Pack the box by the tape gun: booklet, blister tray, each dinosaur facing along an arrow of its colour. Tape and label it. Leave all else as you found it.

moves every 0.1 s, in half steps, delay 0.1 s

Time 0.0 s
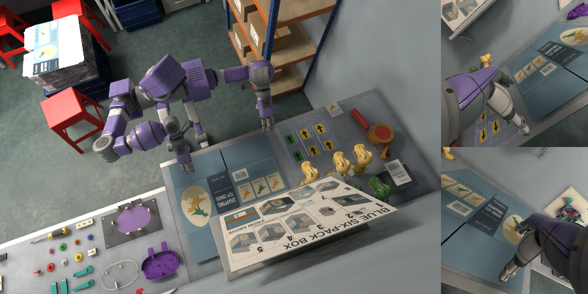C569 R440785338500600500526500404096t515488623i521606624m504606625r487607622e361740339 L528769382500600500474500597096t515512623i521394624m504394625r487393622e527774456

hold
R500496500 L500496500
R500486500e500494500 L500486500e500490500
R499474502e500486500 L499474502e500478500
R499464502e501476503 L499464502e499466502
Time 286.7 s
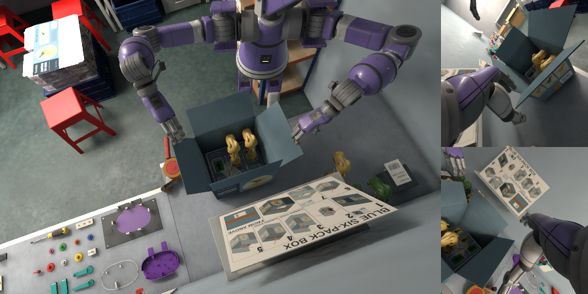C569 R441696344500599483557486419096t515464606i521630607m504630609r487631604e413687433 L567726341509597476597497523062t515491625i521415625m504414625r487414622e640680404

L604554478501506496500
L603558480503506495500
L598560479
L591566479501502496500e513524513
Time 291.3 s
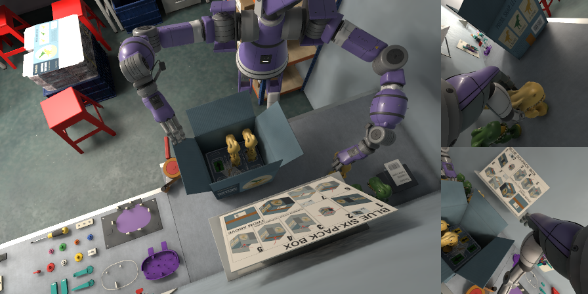C569 R441695344500599483557486419096t515464606i521630607m504630609r487631604e413687433 L617780327514596477598490519048t515487624i521426626m504421625r488429622e646706407

hold
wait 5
L500496500
L500488500
L500474500
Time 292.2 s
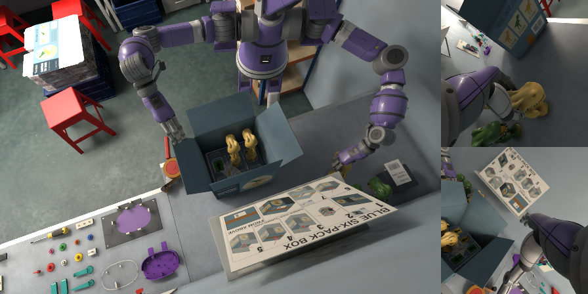C569 R441695343500599483557486419096t515464606i521630607m504630609r487631604e413687433 L617779327515596478598490519048t515487624i521427625m503422625r488430622e646706407

L493454500501502498500
L484436499
L473416497502502497500e500458500
L466402497501502496500e498452496
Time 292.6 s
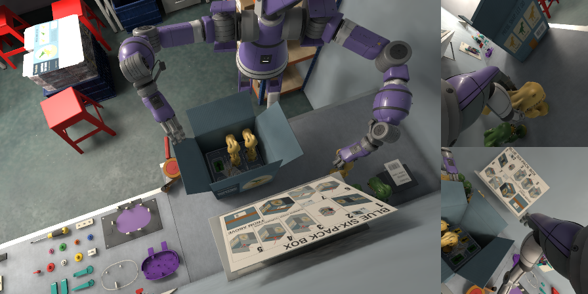C569 R441695344500599483557486419096t515464606i521630607m504630609r487631604e413687433 L615768327515596478598489518048t515487624i521427625m503422625r488430622e647702408

L460390495499504494500e493452496
L459386497501504496500e488452489
L459386497502504494500e481450485
L459388497502502494500e478452483
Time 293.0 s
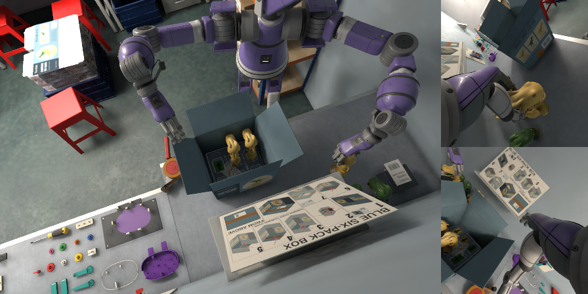C569 R441695344500599483557486419096t515464606i521630607m504630609r487631604e413687433 L607744326519596477598485516048t515487624i521427625m503422625r488430622e645692407

L456380494499502494500e472446481
L456388497502504494500e466448479
L456386497501504496500e461446479
L457388496501502496500e456446480
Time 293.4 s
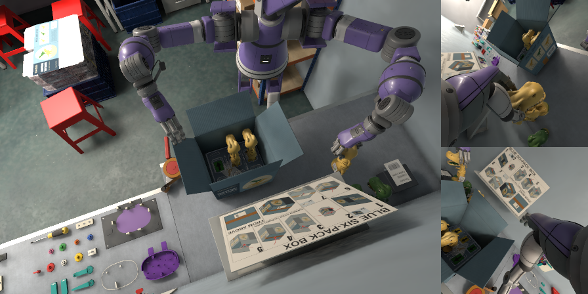C569 R441695344500599483557486419096t515464606i521630607m504630609r487631604e413687433 L597718325522595477597480513048t515487624i521427625m503422625r488430622e639680403

L453392498e451448479
L444400501500498500500e448450480
L429422505503492507500e454460486
L415440508506486516500e460470488
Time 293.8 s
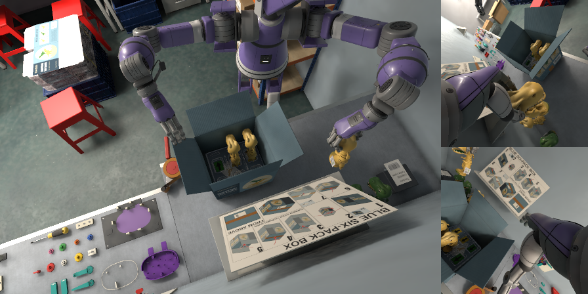C569 R441695344500599483557486419096t515464606i521630607m504630609r487631604e413687433 L586695325523595478597480514048t515487624i521427625m503422625r488430622e629669399

L400454513508480524500e469480489
L391468516507476529500e478488493
L385476517507476526500e476486493
L385484514506480521500e463482487
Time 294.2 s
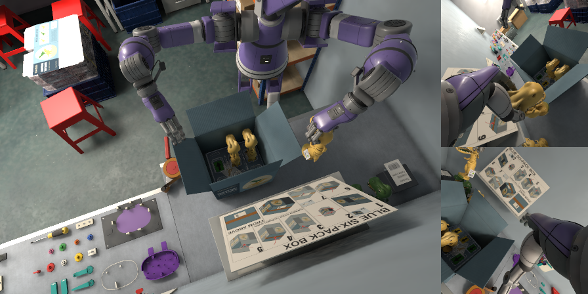C569 R441695344500599483557486419096t515464606i521630607m504630609r487631604e413688433 L563686329509599486596496529048t515487624i521427625m503422625r488430622e622664396

L382498508505488511500e444482479
L381504502503496499500e423480475
L386518498502502489500e406486471
L401518497501506484500e405492477
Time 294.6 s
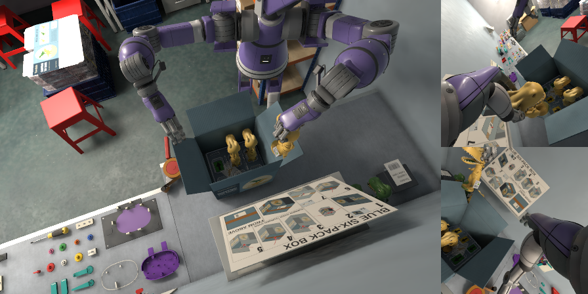C569 R441696343500599483557486419096t515464606i521630607m504630609r487631604e413687433 L537687330506599490593498535048t515487624i521427625m503422625r488430622e609660392

L425512498500506486500e418494486
L453514498501504491500e443498491
L479504498499502497500e475498498
L496500499e494500498
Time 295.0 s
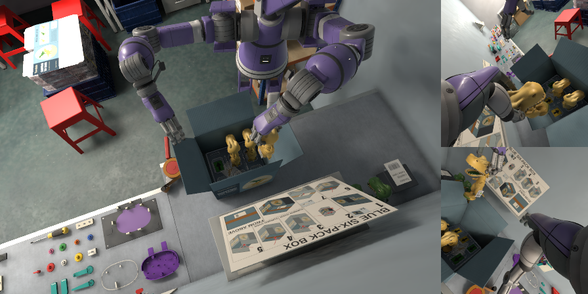C569 R441696343500599483557486419096t515464606i521630607m504630609r487631604e413687433 L523689330514599491594489532048t515487624i521427625m503422625r488430622e591658389

hold
hold
L498520499497500501500
L497540498496500499500
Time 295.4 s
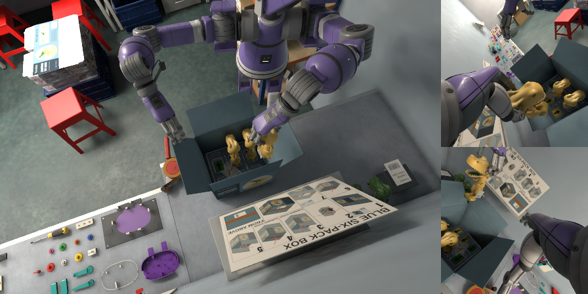C569 R441695344500599483557486419096t515464606i521630607m504630609r487631604e413687433 L523690330514599490594490532048t515487624i521427625m503422625r488430622e591658389

L499566497496500499500
L499586497494500501500
L499598497e527528489
L500600500e518528488
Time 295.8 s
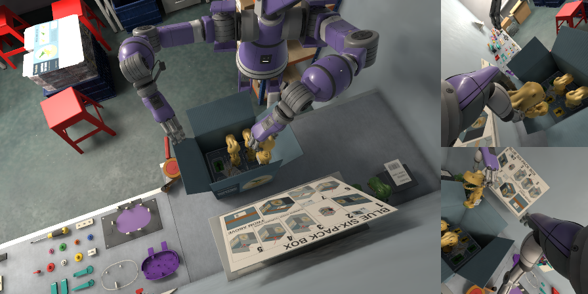C569 R441696343500599483557486419096t515464606i521630607m504630609r487631604e413687433 L522706329514598486594491532048t515487624i521427625m503422625r488430622e596663387

L500602500e513532487
L500602500
L500602500
L500604500
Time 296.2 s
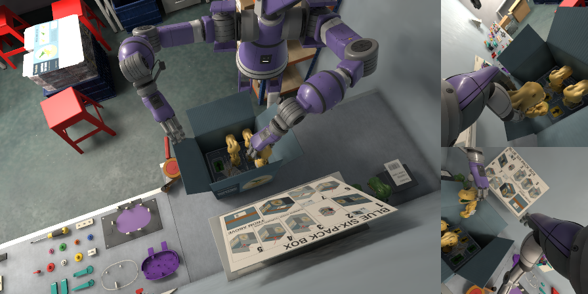C569 R441695344500599483557486419096t515464606i521630607m504630609r487631604e413687433 L522728329514598486594491532048t515487624i521427625m503422625r488430622e599670384

L500602500e497538486
L500598500e493534488
L499590502e492536487
L501582503e492538487
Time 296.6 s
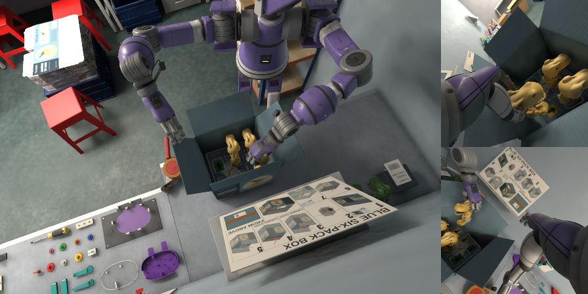C569 R441695344500599483557486419096t515464606i521630607m504630609r487631604e413687433 L522750329514598486594491532048t515487624i521427625m503422625r488430622e599679381

L500570500e492532490
L500562500
L500548500
L502534501
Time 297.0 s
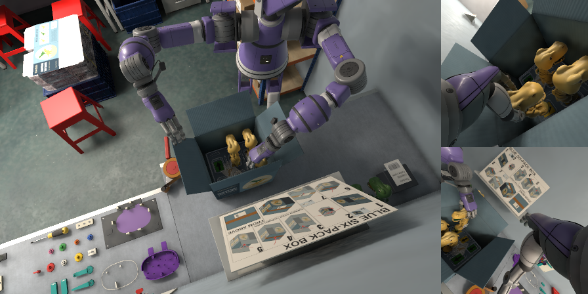C569 R441695343500599483557486419096t515464606i521630607m504630609r487631604e413688432 L522766329514598487594491532048t515487624i521427625m503422625r488430622e597687378

L500518500
hold
L500498500
hold
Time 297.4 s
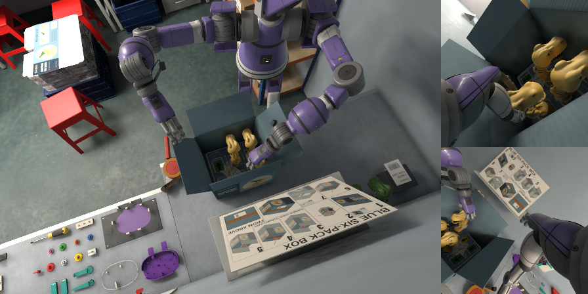C569 R441695344500599483557486419096t515464606i521630607m504630609r487631604e413688432 L522769329514598486594491532048t515487624i521427625m503422625r488430622e596689378

L500500500
L499504502
L499508502
L499510502
L499512502
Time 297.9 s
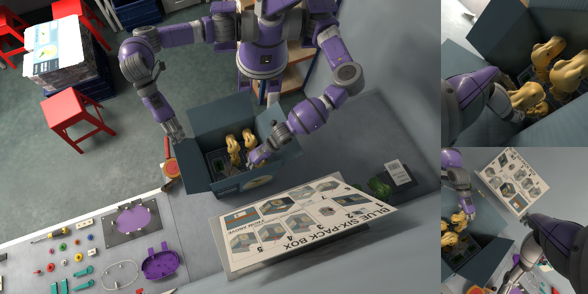C569 R441695344500599483557486419096t515464606i521630607m504630609r487631604e413688432 L522770329514598486594491532048t515487624i521427625m503422625r488430622e596690378

L499512502
L499512502
L499510502
L498510503498498499500
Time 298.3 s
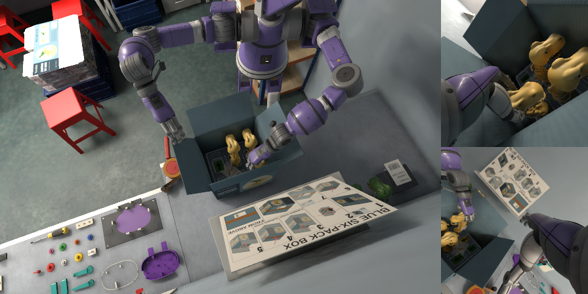C569 R441695344500599483557486419096t515464606i521630607m504630609r487631604e413688432 L522773330514598486594491532048t515487624i521427625m503422625r488430622e596691377

L499510504497498498500
L498508506497500498500
L497508508494500498500
L496506509494500498500e499500502
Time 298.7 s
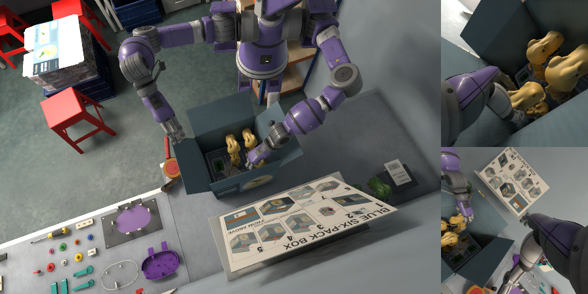C569 R441695344500599483557486419096t515464606i521630607m504630609r487631604e413688432 L522775331515598484594491533048t515487624i521427625m503422625r488430622e595691377

L496506509494500498500e502504501
L498508511494500498500
L498510511494500498500
L497504505
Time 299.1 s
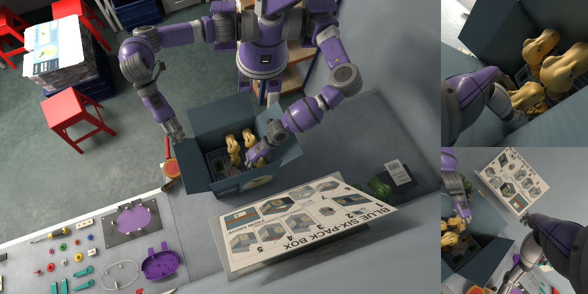C569 R441696343500599483557486419096t515464606i521630607m504630609r487631604e413687433 L521776333516597479594491534048t515487624i521427625m503422625r488430622e594691377

L498504503498500499500
hold
hold
Lt501481497i500511498m501508498
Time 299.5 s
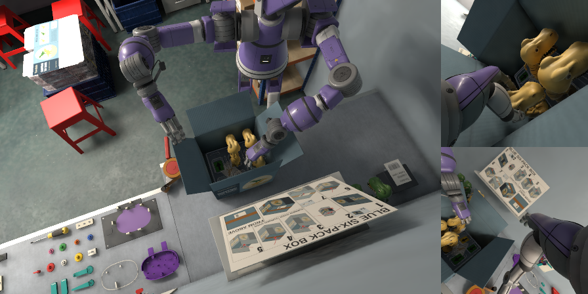C569 R441695344500599483557486419096t515464606i521630607m504630609r487631604e413687433 L521777333517596478594491534048t515487624i521427625m503422625r488430622e594690377

Lt500491499i500505499m500504499
Lt500501500i500499500m500499500
Lt500501500r500499500
Lt500501500i500498500m500498500r500497500
Lt500501500i500498500m500498500r500496500
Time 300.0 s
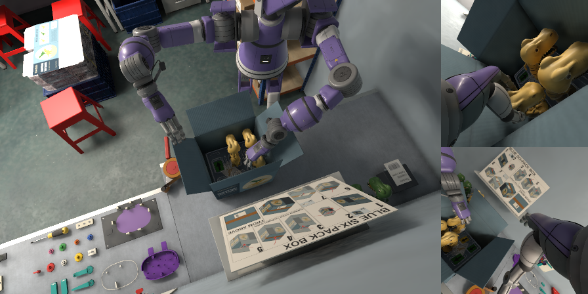C569 R441695344500599483557486419096t515464606i521630607m504630609r487631604e413687433 L521777333517596478594491534051t515490624i521425625m503421625r488430622e594690377

Lt500503500i500496500m500496500r500495500
Lt500505500i500490500m500494500r500489500
Lt500504500m500496500r500487500
Lt500501500
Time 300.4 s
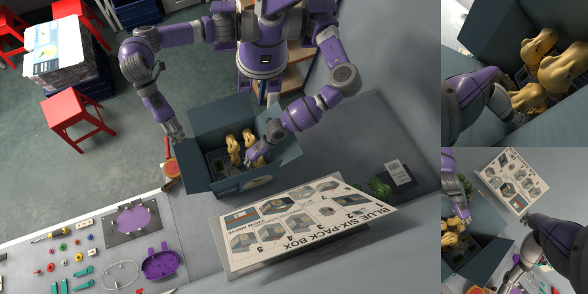C569 R441695344500599483557486419096t515464606i521630607m504630609r487631604e413687433 L521777333517596478594491534061t515493624i521418626m503416625r488421622e594690377

Lr500496499
hold
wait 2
L500496500
L500486500
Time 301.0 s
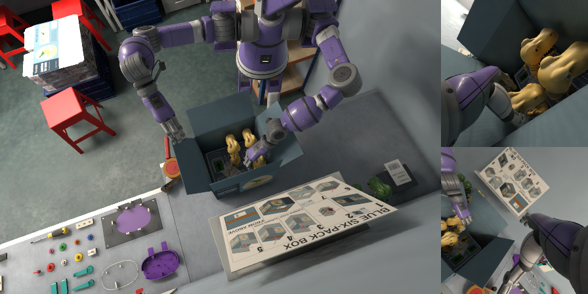C569 R441695344500599483557486419096t515464606i521630607m504630609r487631604e413687433 L521777333517596478594491534064t515493624i521415626m503415625r488414621e594690377

L500472500
L500456500
L500438500
L500422500t500499500e511452512
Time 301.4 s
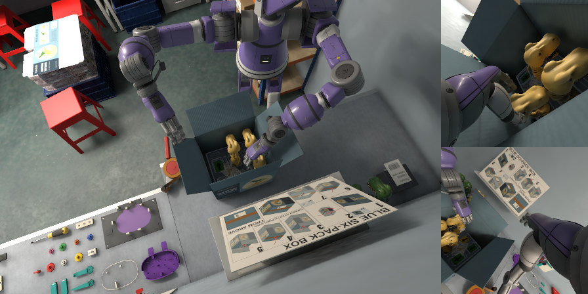C569 R441695343500599483557486419096t515464606i521630607m504630609r487631604e413687433 L521771333517596478594491534064t515493624i521415626m503415625r488414621e595687378

L500408500t500498500e512446515
L500392500e514446519
L500382500t500499500e516450520
L506380499500502500500e519454522
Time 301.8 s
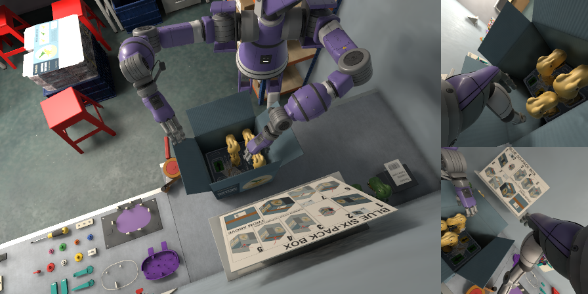C569 R441696344500599483557486419096t515464606i521630607m504630609r487631604e413687433 L521751333517596478594491534062t515492624i521415626m503415625r488414621e598676381

L513392502500504500500e523464520
L534408499498510503500e543478522
L560432499497516505500e567498523
L589452500496524507500e592520528
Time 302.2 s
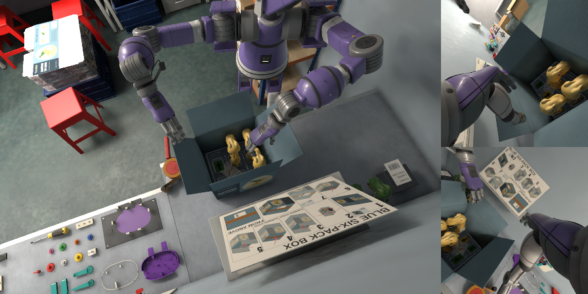C569 R441696344500599483557486419096t515464606i521630607m504630609r487631604e413687433 L524727333515596477595493530062t515492624i521415626m503415625r488414621e604668386

L611476500494530508500e604544531
L624494498494534508500e606554539
L626500498493536510500e594558543
L624506498493536510500e578560542
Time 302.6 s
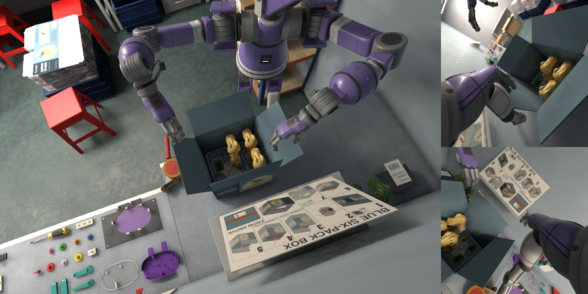C569 R441696343500599483557486419096t515464606i521630607m504630609r487631604e413688433 L547720333503595470600499509062t515492624i521415626m503415625r488414621e626676393

L626510498494534508500e563552542
L629516497494536508500
L624522498494536508500
L618526497494532508500
